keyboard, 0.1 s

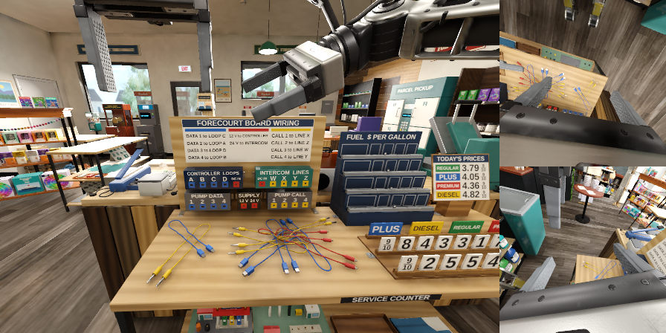R 7 -20 321, -91 42 5, -14 -41 90, 110. L -117 -33 252, 0 100 0, -99 0 -11, 110. Base. Head -6 17. Camera 510, 0 30 95, 100 0 0

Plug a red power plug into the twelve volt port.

R> d1 r5 w13 k10 e6 j7
